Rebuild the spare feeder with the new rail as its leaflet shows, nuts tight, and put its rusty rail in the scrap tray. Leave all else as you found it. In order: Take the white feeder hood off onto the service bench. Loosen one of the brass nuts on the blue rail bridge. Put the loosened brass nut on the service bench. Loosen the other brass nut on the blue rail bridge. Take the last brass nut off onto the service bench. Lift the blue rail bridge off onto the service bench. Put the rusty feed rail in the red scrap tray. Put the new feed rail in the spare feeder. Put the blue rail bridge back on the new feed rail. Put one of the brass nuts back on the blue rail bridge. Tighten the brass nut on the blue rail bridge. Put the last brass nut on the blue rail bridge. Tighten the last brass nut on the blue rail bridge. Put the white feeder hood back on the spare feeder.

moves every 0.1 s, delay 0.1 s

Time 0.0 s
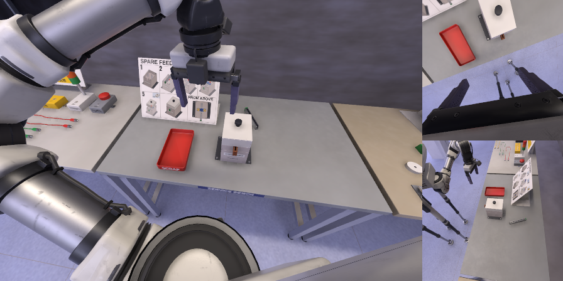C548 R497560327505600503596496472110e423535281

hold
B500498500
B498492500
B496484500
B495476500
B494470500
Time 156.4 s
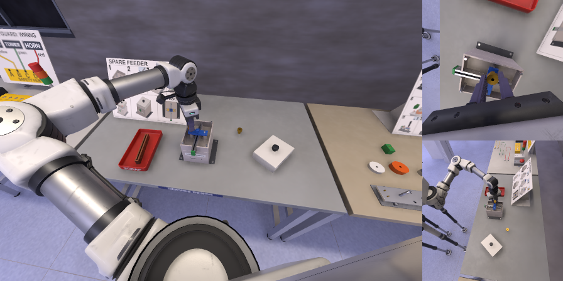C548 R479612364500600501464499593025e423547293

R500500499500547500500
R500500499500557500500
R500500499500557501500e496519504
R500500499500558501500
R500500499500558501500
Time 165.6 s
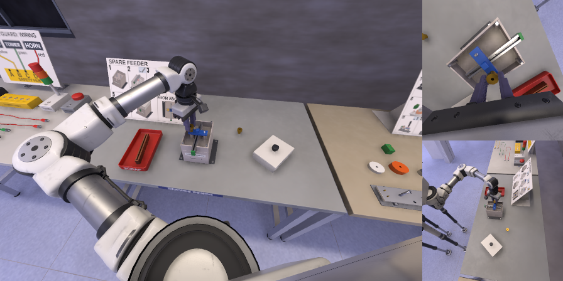C548 R479613364500600500446500416024e420567297

hold
R500500500500499500516
hold
hold
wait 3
R500498500
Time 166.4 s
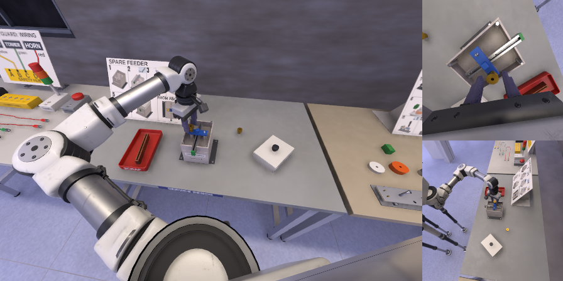C548 R479613364500600500447500415040e420567297

R500488500
R503478500500499500500
R512477503500495500500
R523484507500488500500
R536494512500475500500
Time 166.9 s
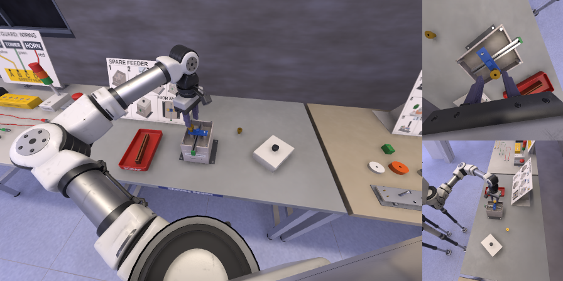C548 R482605365500600500451500413040e421563298

R545503515500463499500
R548510517500457499500
R549515517500455499500
R548519517500454499500
R547522518500453499500
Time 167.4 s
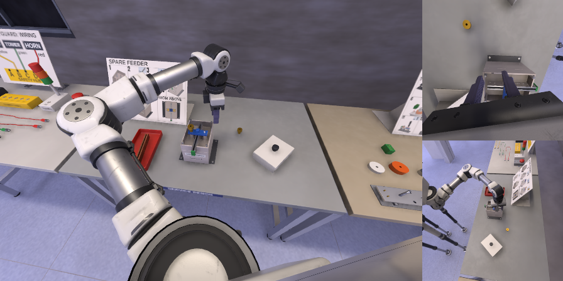C548 R506609373500600500520500402040e436558313

R545525518500453499500
R542528518500454499500
R538531518500455500500e533514522
R533533518500459500500
R524531515500470499500
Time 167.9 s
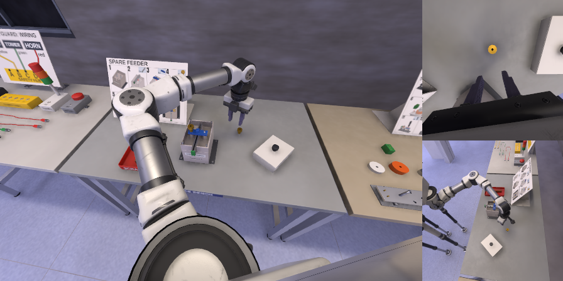C548 R528623382500600499586500449040e455561327

R515526511501482499500
R507519507501491500500
R503513505
R502506503
hold
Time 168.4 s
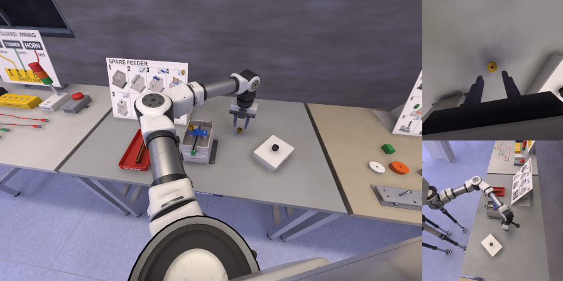C548 R534634387500600500596500472040e463567332

hold
hold
R500511503
R501521506
R502523506
R502516505500500499480
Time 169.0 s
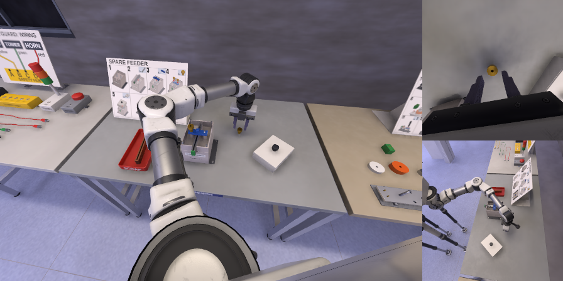C548 R534638388500600500596500472040e464570332

R501509503
R500504502500500500500
hold
hold
hold
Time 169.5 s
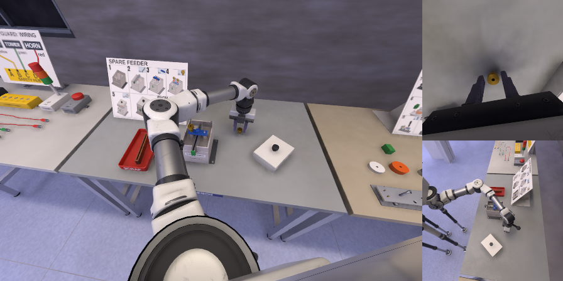C548 R535643390500600500596500472029e465572333

hold
hold
R500500500500500500494
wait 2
R499486499500497500500
R496472497500492500500
R489463492500478500500
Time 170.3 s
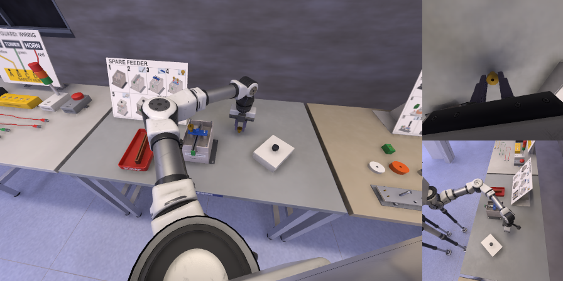C548 R535639389500600500597500475025e465571333

R482462488499464500500
R476463484499454500500
R472465481499450500500
R469469479499449500500
R467472478499448500500
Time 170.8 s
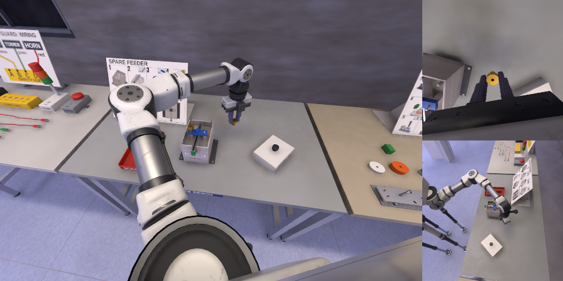C548 R523620382500600500589500546025e454558326

R465475477499448500500
R464477477499449500500e469486472
R463480476499449500500e468494471
R462484475499450499500e471490468
R464491476499457500500
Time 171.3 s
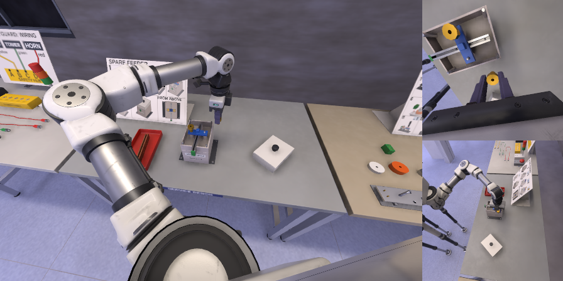C548 R504608369500600500514500599025e438548311

R468497479499467500500
R478506486499481500500
R489512493499492500500
R496509498
R499503499
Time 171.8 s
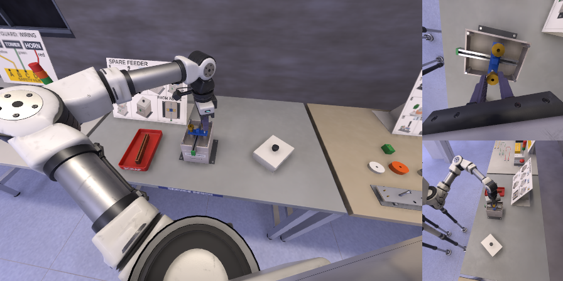C548 R492609362500600499473501596025e428544299

hold
R500500500
hold
R500501501501500500500
R500501501
R500503501
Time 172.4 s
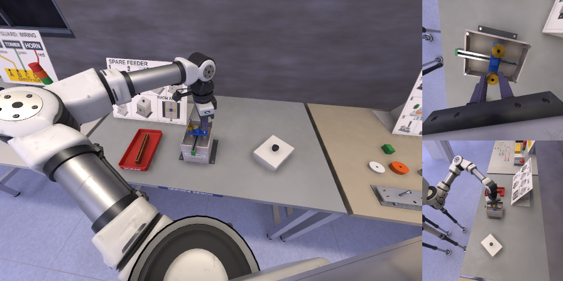C548 R492610362500600500473500596025e428544298

R501504501
R501506500
R500506500
R500504500
hold
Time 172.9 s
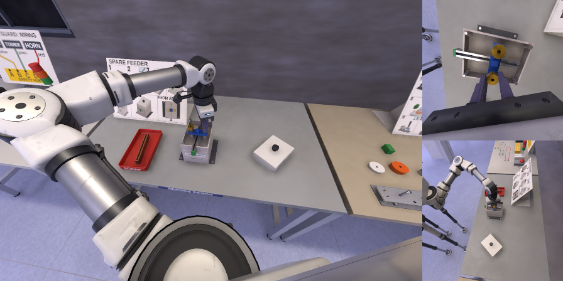C548 R492612362500600500473500596025e428545299

hold
R500502501500524500500
R500502501500547500500
R500502501501556500500
R500502501501557500500e495520504
R500502501501558500500
